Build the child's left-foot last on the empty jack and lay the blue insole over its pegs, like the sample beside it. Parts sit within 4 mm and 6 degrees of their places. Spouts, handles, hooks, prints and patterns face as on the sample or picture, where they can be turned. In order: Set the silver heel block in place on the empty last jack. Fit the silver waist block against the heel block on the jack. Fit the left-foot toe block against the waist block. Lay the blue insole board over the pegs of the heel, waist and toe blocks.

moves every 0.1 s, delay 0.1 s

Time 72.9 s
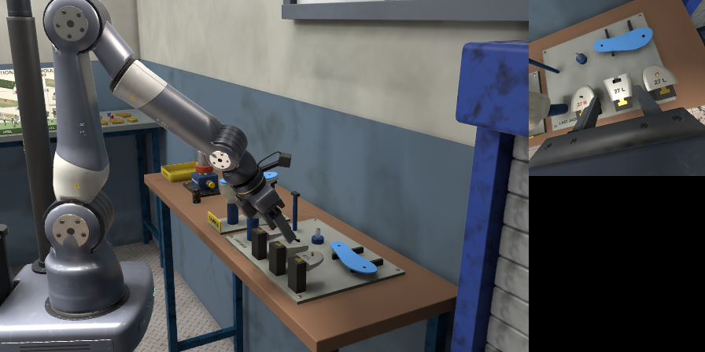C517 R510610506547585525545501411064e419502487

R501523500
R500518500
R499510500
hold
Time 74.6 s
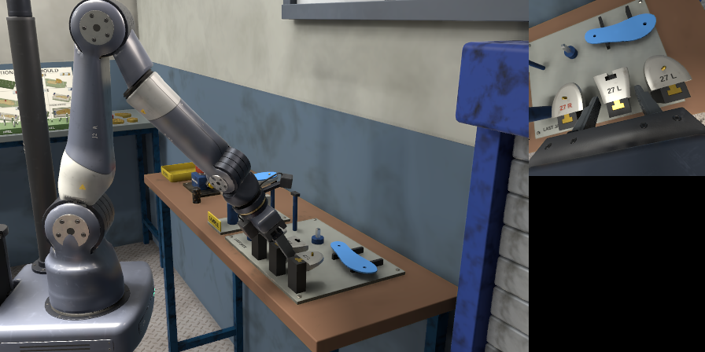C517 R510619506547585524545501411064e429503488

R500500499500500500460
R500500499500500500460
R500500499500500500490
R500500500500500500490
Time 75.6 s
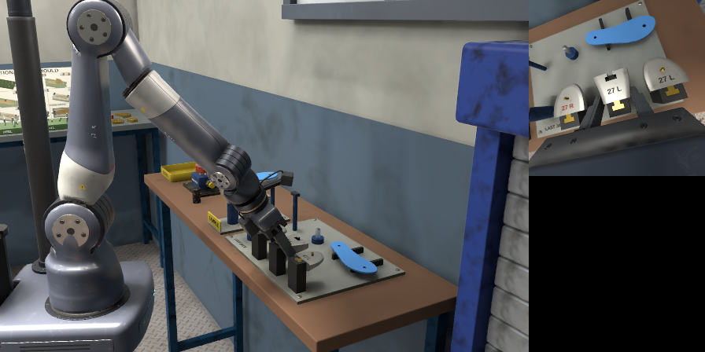C517 R510617506547585524545501411049e427503488

R501479501
R501473506
R502471513
R503475525
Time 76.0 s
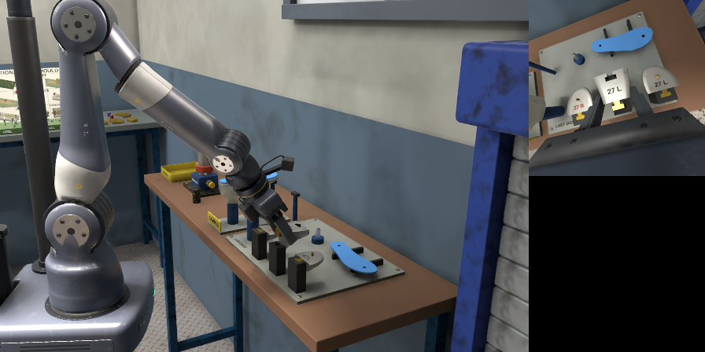C517 R511607508547585524545500411049e418502488

R504481536
R503486543
R500490546
R495493547501500501500
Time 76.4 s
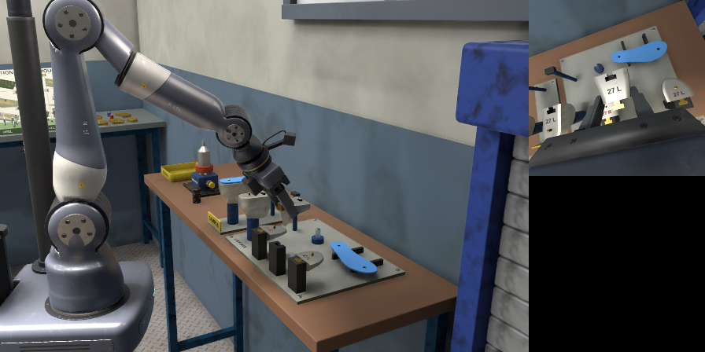C517 R512600524547585523545500411049e418502490

R490496546
R486499544
R483501540
R484503530
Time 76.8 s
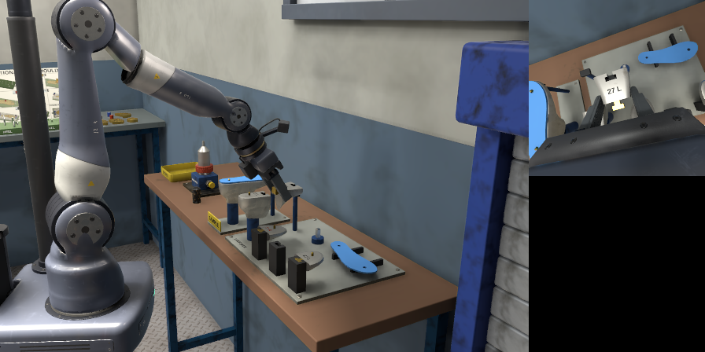C517 R508599541546585523544500410049e420502492

R488503518
R493502508
R497500502500500500500
hold
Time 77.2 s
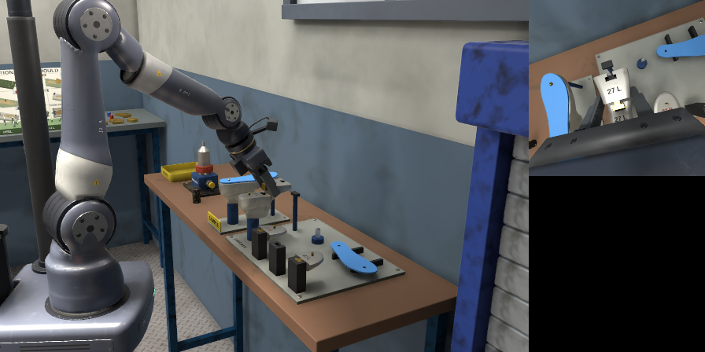C517 R503601551546585523544500410049e420502494

hold
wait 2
R500499498
hold
hold
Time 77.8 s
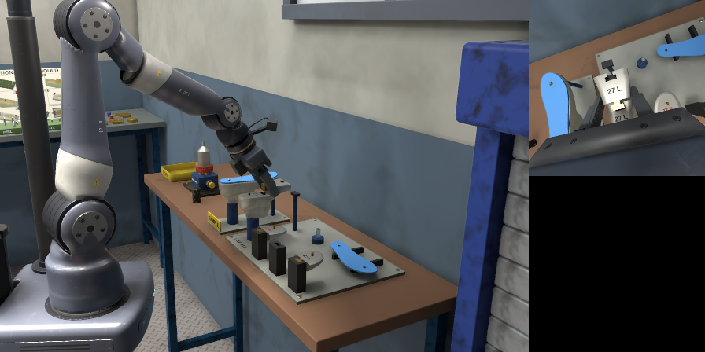C517 R503601551546586523544500410049e420502495

hold
R499500499
R498501499501500499500
R497503499
R497503499
R498503498500500499500
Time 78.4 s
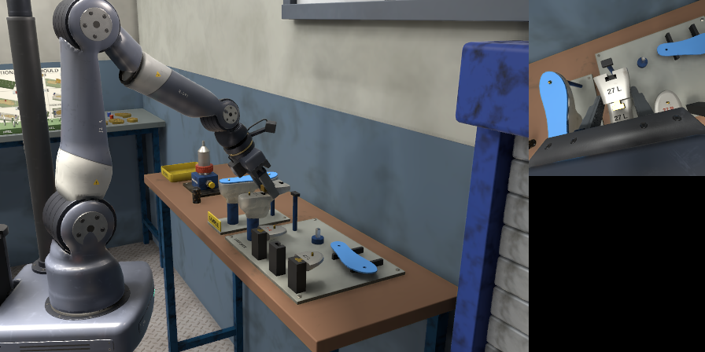C517 R502602551547585524544500410049e420502494

R500502497
R500502498
R499501500
R498501501
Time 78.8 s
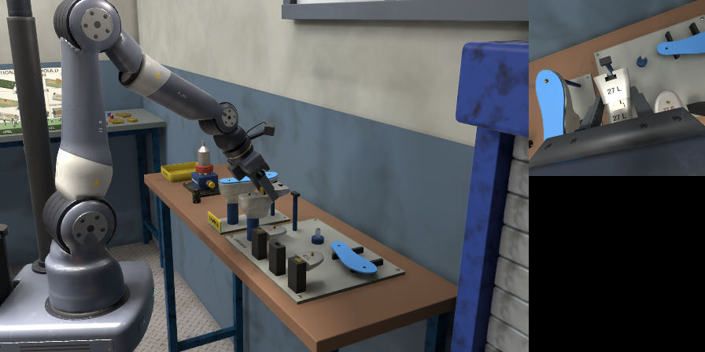C517 R502603550548585524544500410049e420502495

R499502499
R499502498
R499504498
R498505499
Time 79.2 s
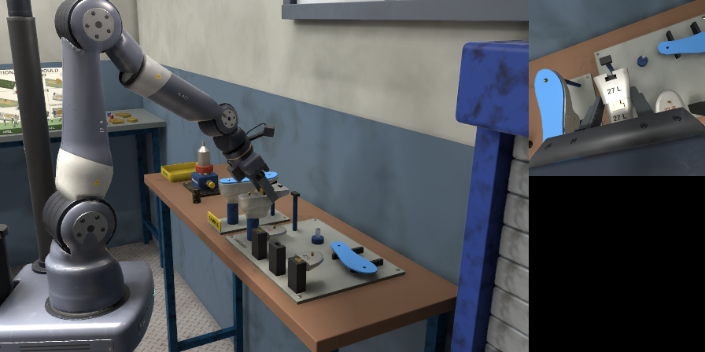C517 R502604551548585524544500410049e421502495

R498506499
R498506498
R498506498
R497506498
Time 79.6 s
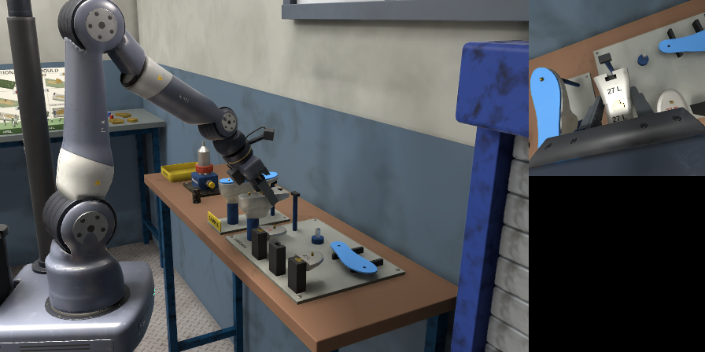C517 R502606551548584524544500410049e422503496

R497506497
R496507497
hold
R496507497
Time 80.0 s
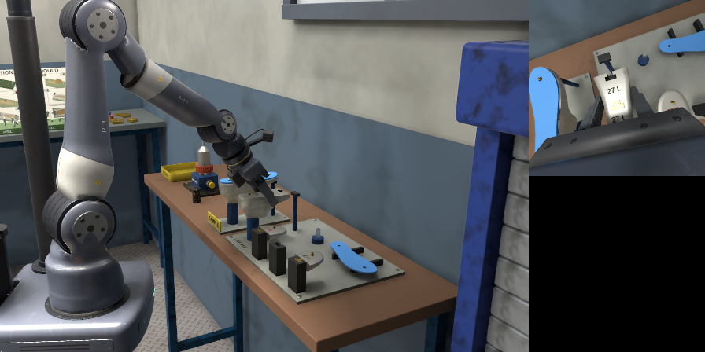C517 R502607551549583525544500410049e422503496

hold
hold
R499499499500500500500
hold
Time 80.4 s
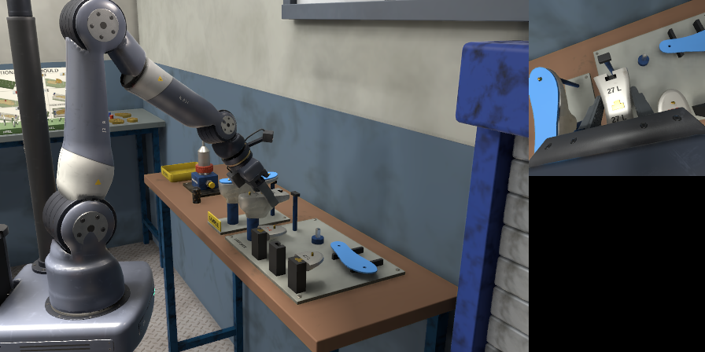C517 R502607551549583525544500410049e422503496

hold
hold
R499499499500500500500
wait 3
R500499499500500500515
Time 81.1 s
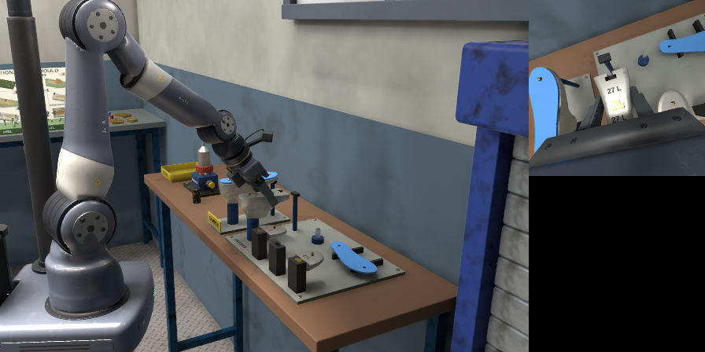C517 R502607551550583525544500410049e422503496

hold
hold
hold
R499499499500500500509
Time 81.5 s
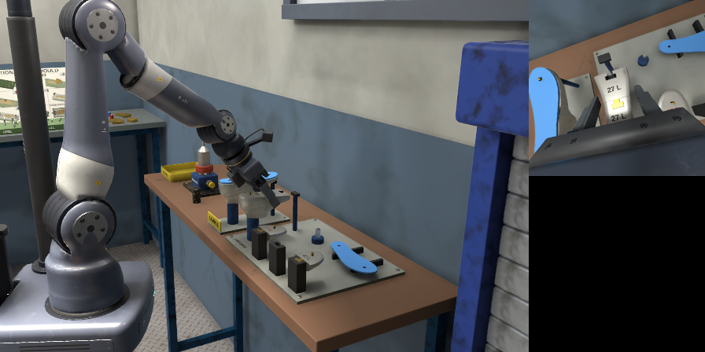C517 R502607551550583525544500410064e422503496

R497496498499500502500
R496491497499500503500
R497482495
R499476493
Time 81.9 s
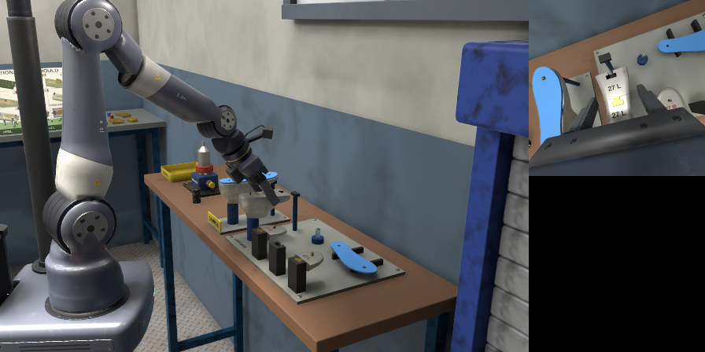C517 R501604550548585524544500410073e421502495

R505479487500499500500
R511487478500498500500
R516495467500497500500
R519498460500495500500
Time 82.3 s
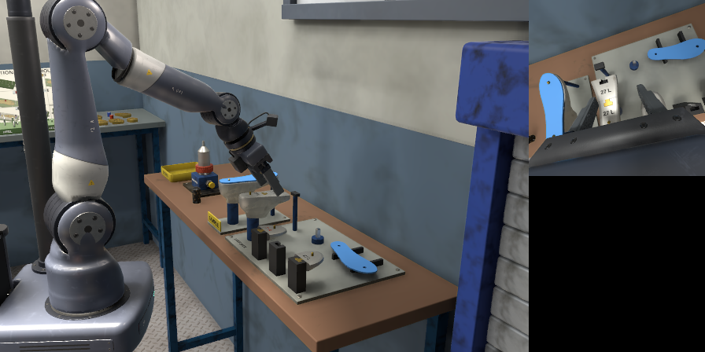C517 R505596541547585525547501412073e415502490

R518502456500494499500
R517505455500494499500
R515508454500493499500
R514510455500493499500
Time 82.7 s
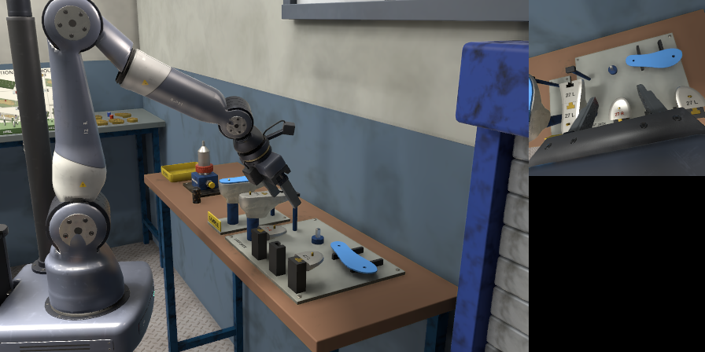C517 R513598522545584531555501417073e418502489

R514512454499493500500
R514511454499493500500
R513511455500494499500
R512511457500496499500
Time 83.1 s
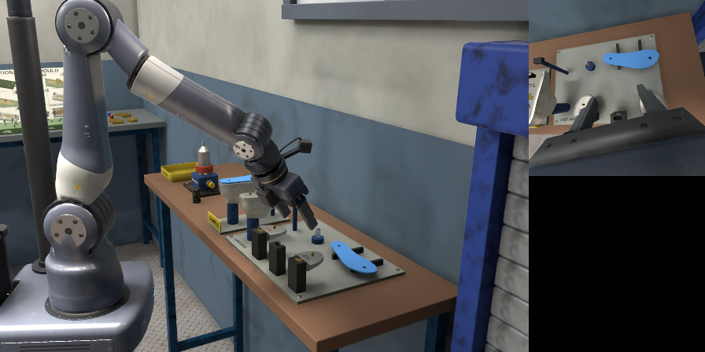C517 R519602505542584535562502422073e424502487

R510515466
R508518476
R505521487499500500500
R502522495
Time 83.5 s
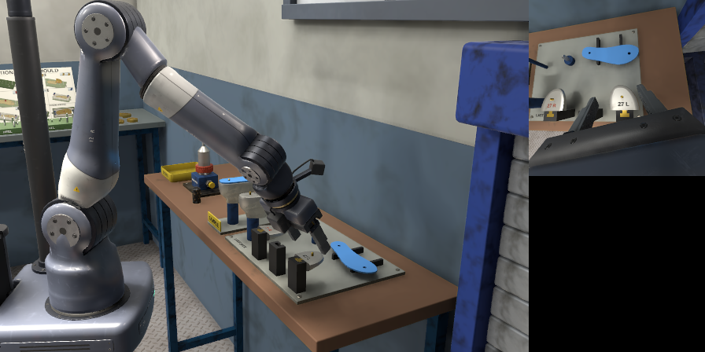C517 R523610491541583536565501424073e436505482

R501522500
R500519501
R500511500
hold
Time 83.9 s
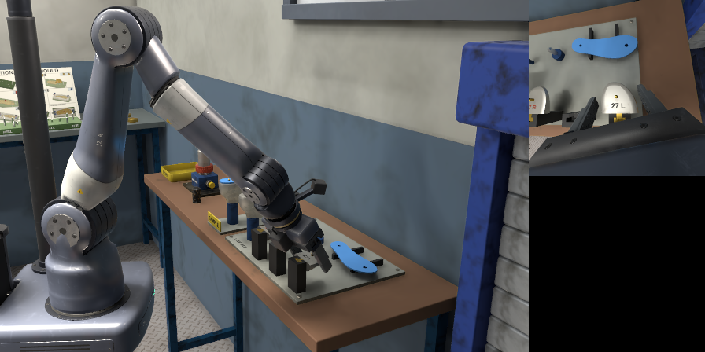C517 R524618491541584536565501424073e442507481

hold
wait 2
R499499501
hold
hold
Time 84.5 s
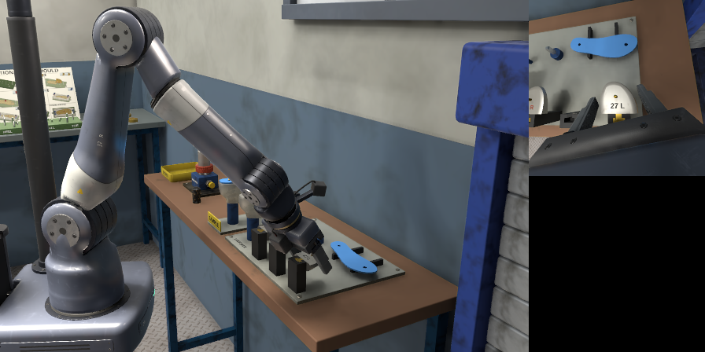C517 R524618491541584536564501424073e442507481

hold
R500500500500500500460
R500500500500500500460
R500499500500500500460
R499499500500500500460
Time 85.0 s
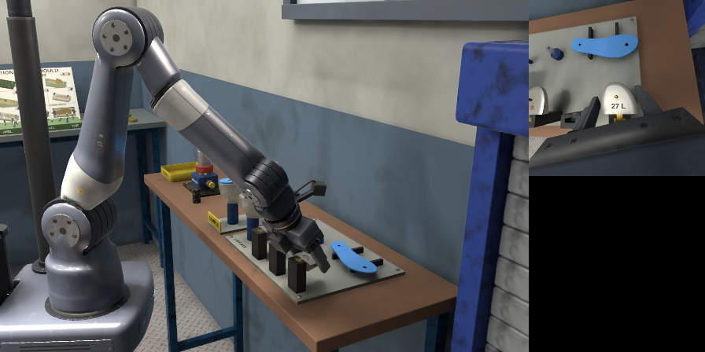C517 R524618491541584536564501424056e442507481

R499499500500500500490
R499499500500500500490
R500498499500500500490
R500496499
R500492499
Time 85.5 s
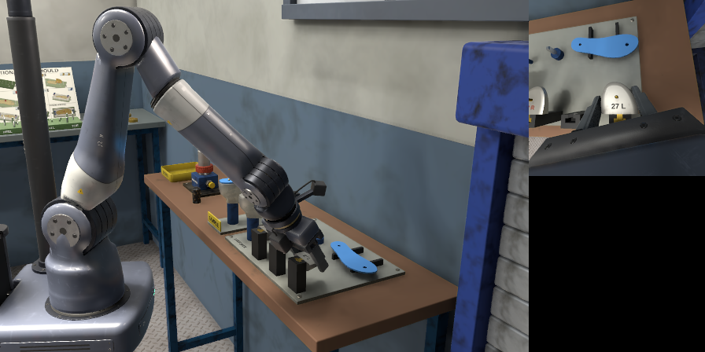C517 R524618491541584536565501424055e441507481

R499490500
R499487500
R499483500
R500480504
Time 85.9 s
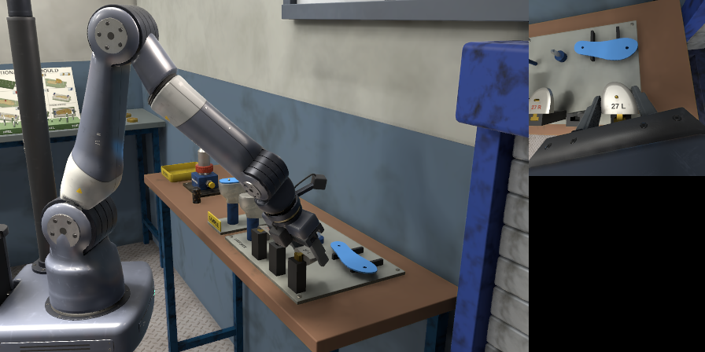C517 R524614492541584536565501424055e439506481

R500481512
R501483523
R502487535
R502490543
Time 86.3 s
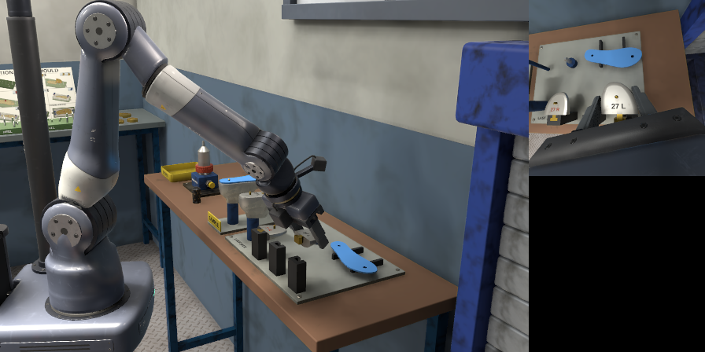C517 R524606499541584535564501424055e433504485

R502491547
R502491548
R502491548500499501500
R502490548
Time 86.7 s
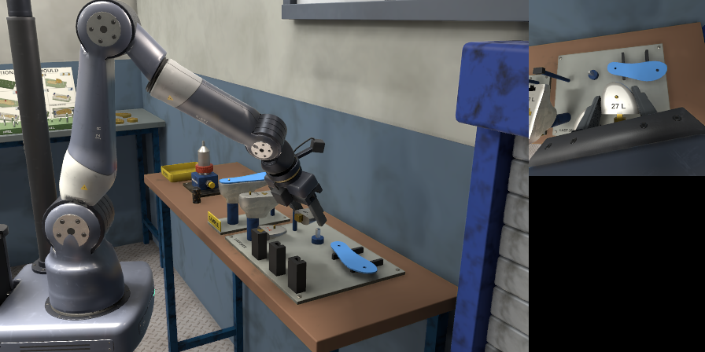C517 R525603517541584535564500423055e432504489

R502491547
R500492547
R496493546500499501500
R491496546
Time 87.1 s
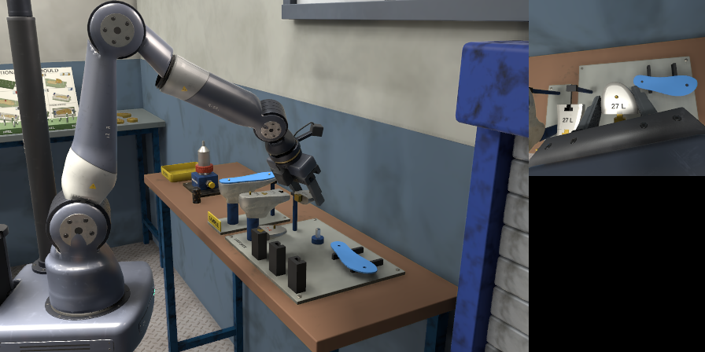C517 R525599540540585535565501424055e434505496

R485500542
R483502536
R485502525
R490501515
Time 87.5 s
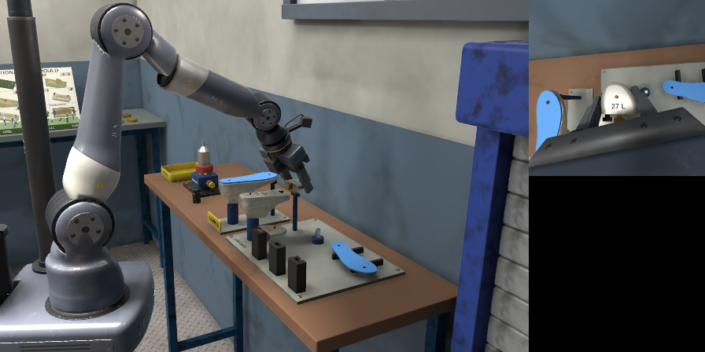C517 R520600556539585534565501424055e434505500

hold
hold
hold
R499499499
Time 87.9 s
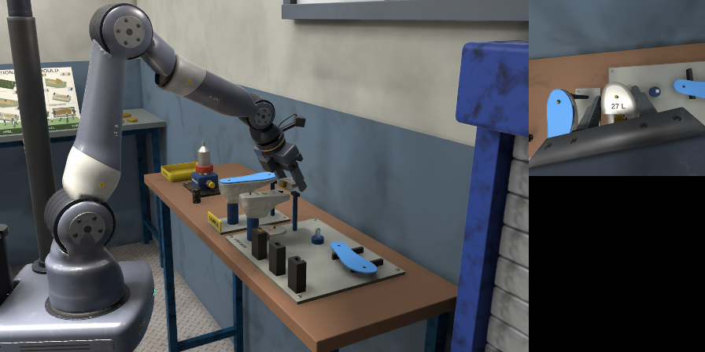C517 R517600561539585535566501425055e433506501

hold
R499501499
R498503498501501501500
R497504498
R497504498
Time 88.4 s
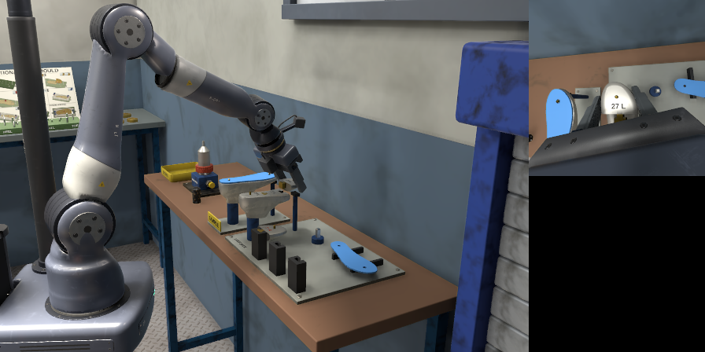C517 R517602560538586535565502424055e434506501

R498503498
R498503498
R498502498
R499502499
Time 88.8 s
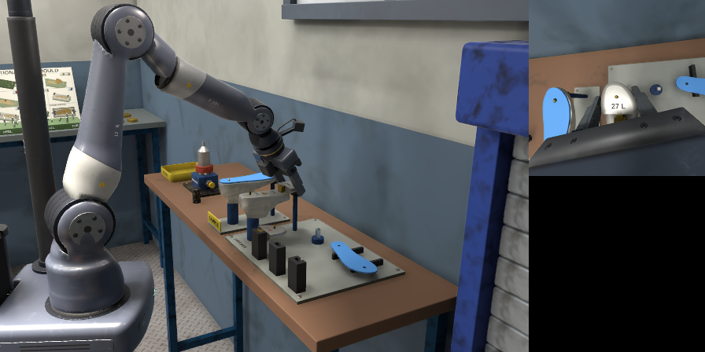C517 R517603560538585535565502424055e434506502

R498503499
R498504498
R497505498
hold
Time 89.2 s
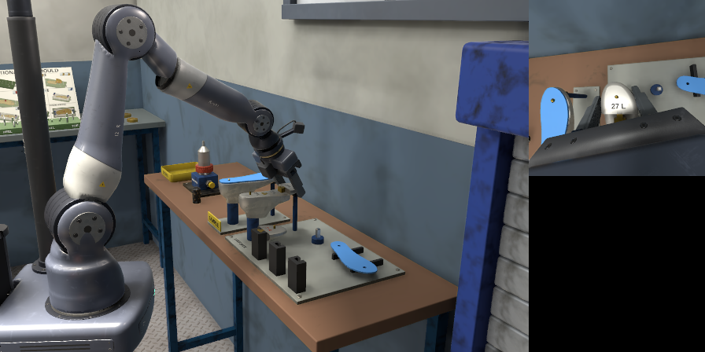C517 R517604560539585535565502424055e434506502

hold
hold
R497503499
R497506498
R495506497500500499500
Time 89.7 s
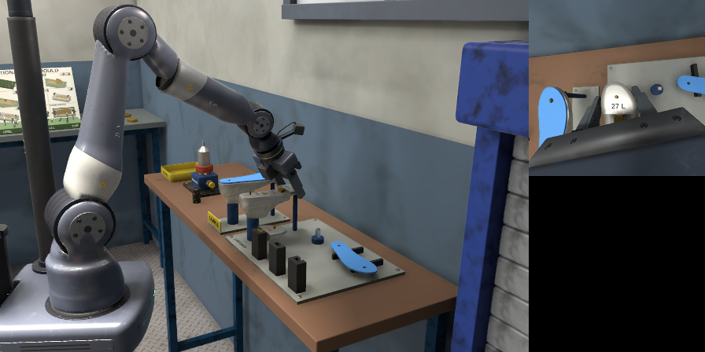C517 R517605560539585535565502424055e435506502

R492505495501501498500
R489507493503500500500
R489508492505500502500
R487509493498500501500
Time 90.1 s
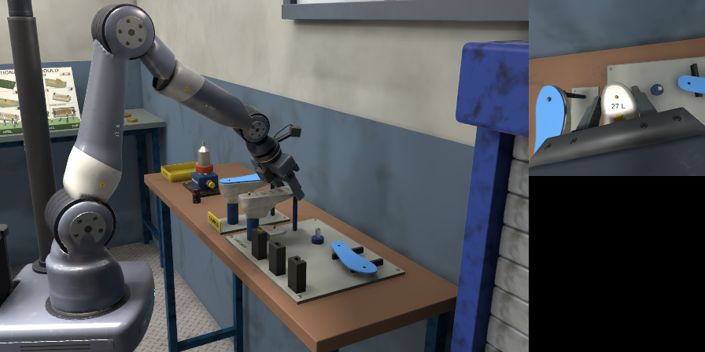C517 R516606560542583538564502424055e434506501

R486511494492500498500
R486511494497500501500
R488512491505500505500
R487513492500500503500
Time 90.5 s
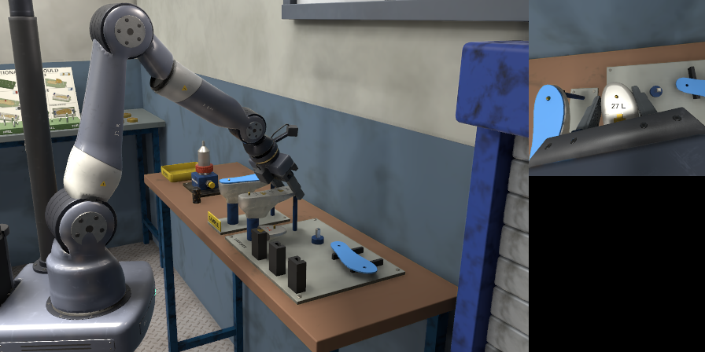C517 R516606560545581537565499424055e433505501

R486513494493500500500
R487513495496499503500
R489512493503500507500
R491509493
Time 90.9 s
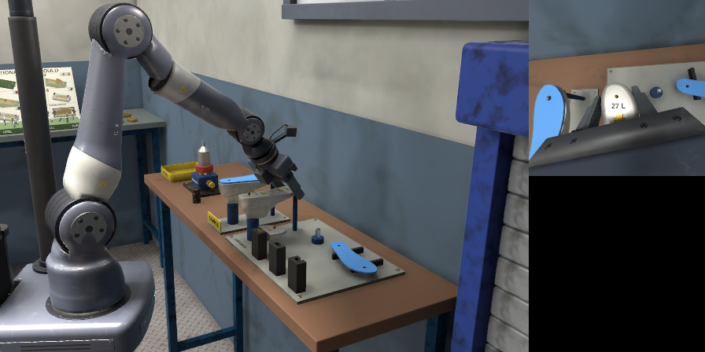C517 R516605560546580538565499424055e433505501

R493507496497500505500
R495504497
R497501498497500504500
hold
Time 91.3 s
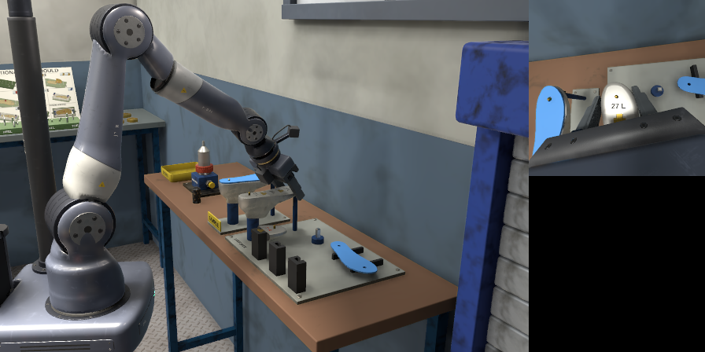C517 R516606560544581538564501423055e433506501

hold
R499499499500500500500
hold
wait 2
R499499499500500500518
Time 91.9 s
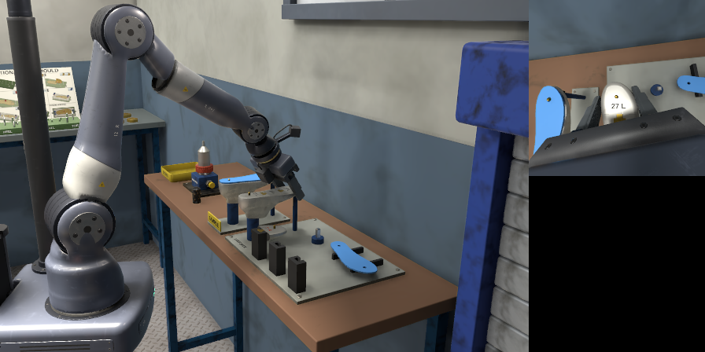C517 R516606560543583537564501423055e434506501

hold
hold
hold
R500499499
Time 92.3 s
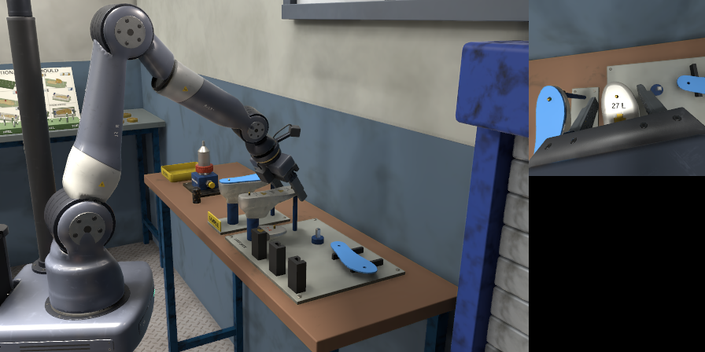C517 R516605560543583537564501423073e434506501

R499493499500500501500
R499485499
R500478497500504500500
R503474495500510500500
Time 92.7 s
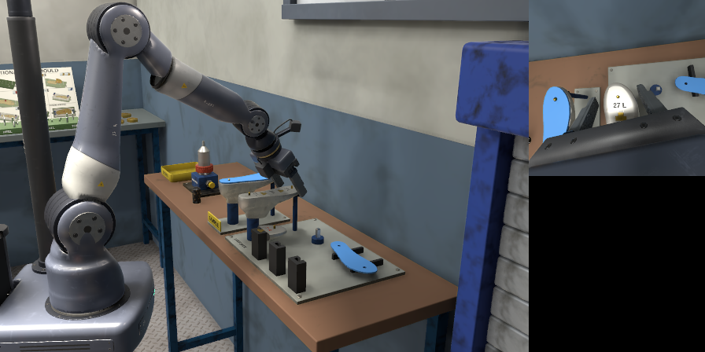C517 R516600559543583536562502422073e431505500

R508480489500517500500
R515489482500523500500
R518496477500528500500
R519500476500530500500
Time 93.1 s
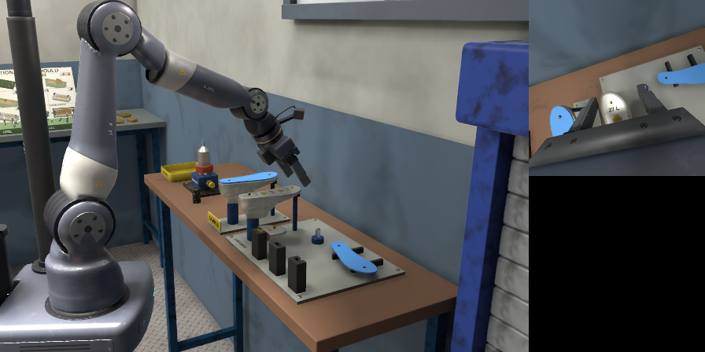C517 R521594554550583523540501408073e429504499

R518501476500531500500
R517502477500531500485
R516504477500531500500
R514505478500531500500
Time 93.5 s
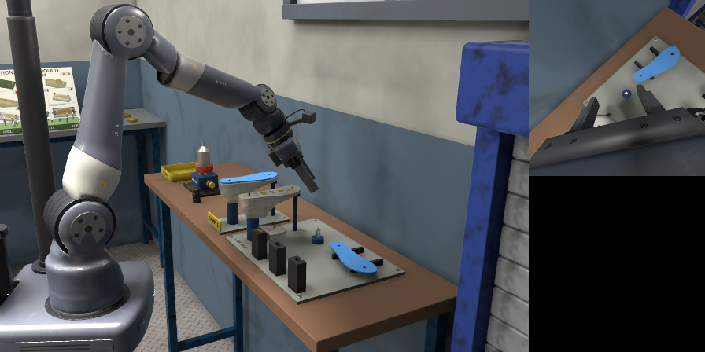C517 R530596543555583495489501401061e435506504

R513507478500531500500
R512509479500531500500
R512510480500531500500
R511512480499531500500
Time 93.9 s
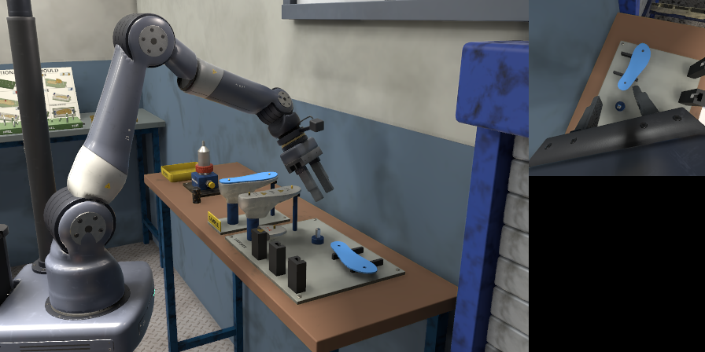C517 R535599534546584470445500416058e445511510

R510514481499531500500
R509516482500530500500
R509519482500530500500
R509522482500530500500
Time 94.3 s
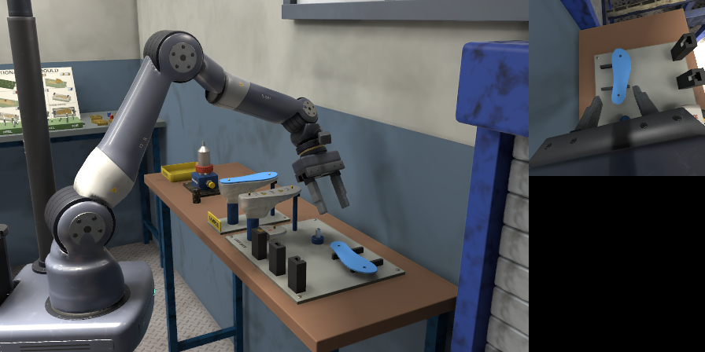C517 R539605527530583454417499445058e455518514

R508521484500524500500
R507517487500515499500
R504510492500507499500
hold
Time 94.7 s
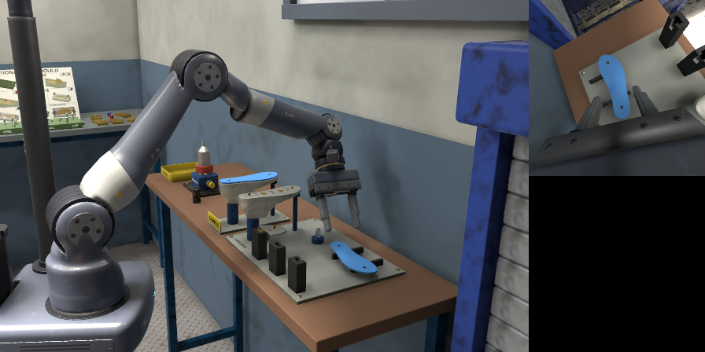C517 R543614521514583446404499473058e466527516

R499499499
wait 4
R499499498
hold
hold
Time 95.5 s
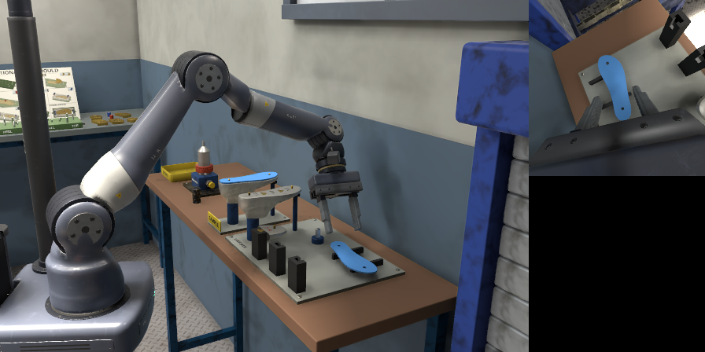C517 R543614521515583446404500473058e467528516

hold
R499506499
R499513499
R499518499
R500519499
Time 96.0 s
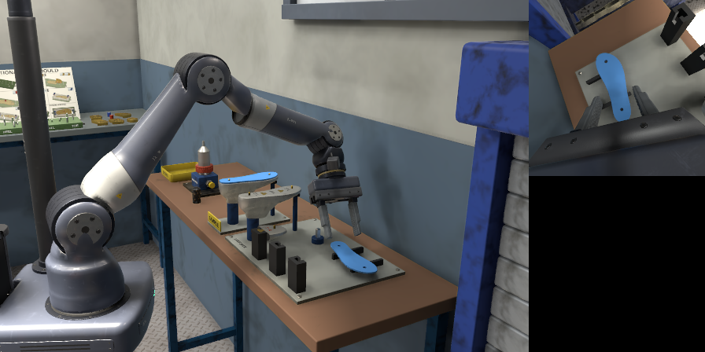C517 R543619521514583446404499473058e469529517

R500517499
R499512499
R499506499
hold
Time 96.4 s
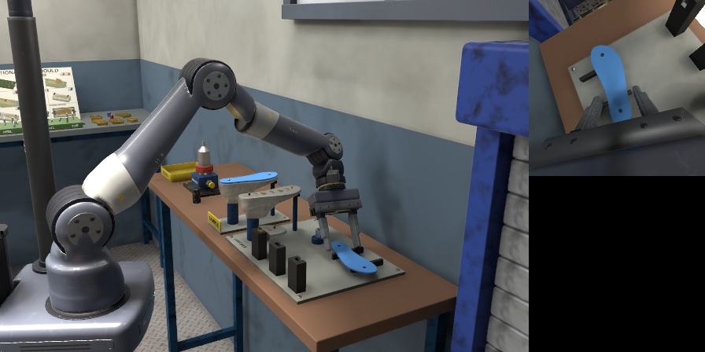C517 R543625521514583446404499473058e470531518

hold
R499499499500500500474
hold
hold
hold
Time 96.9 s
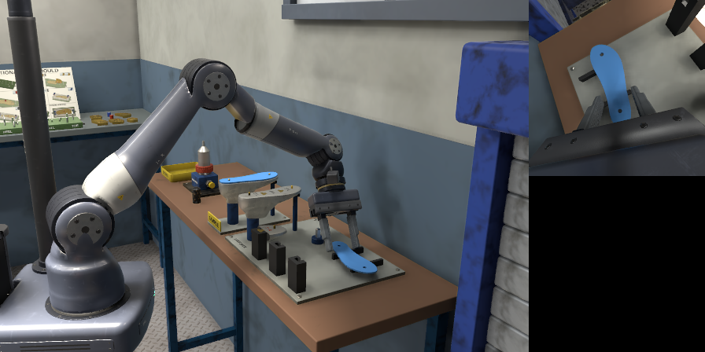C517 R543625521514583446404499473044e470532518

hold
hold
R499498499
R499491499500500500494
R499482499500499500500
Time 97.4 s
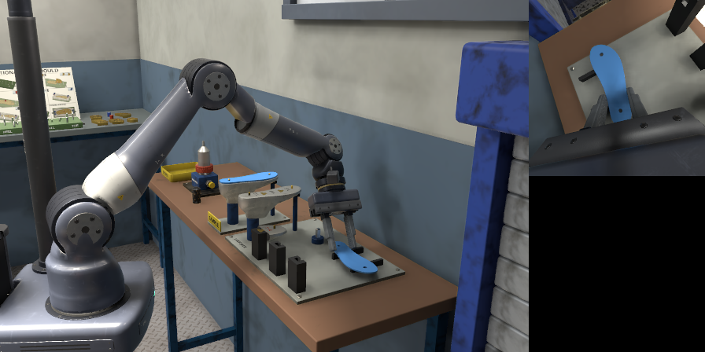C517 R543625521514583446404499473037e470531518

R496472500500495500500
R493466502500489500500
R487467505500481500500
R482473506500475500500
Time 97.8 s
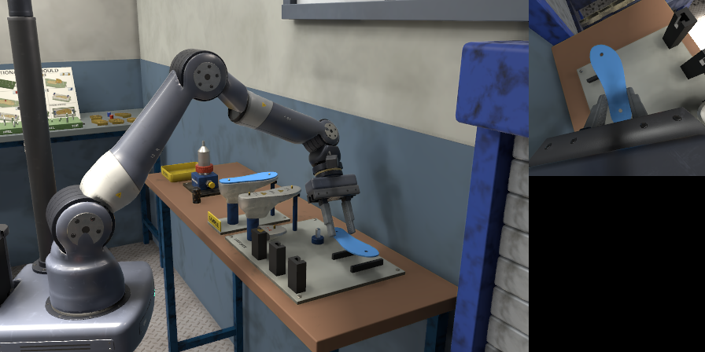C517 R541613521521583448408499462037e461522515

R480477507500472500500
R481480507500472500500
R481482508500472500500
R481483508501472500500
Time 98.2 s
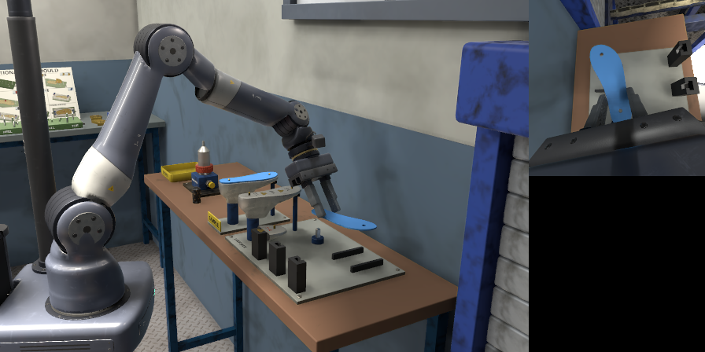C517 R533603525540583461431499428037e445511508

R480485508501471501500
R478487509500471501500
R477489510500472500500
R476491510500471500500
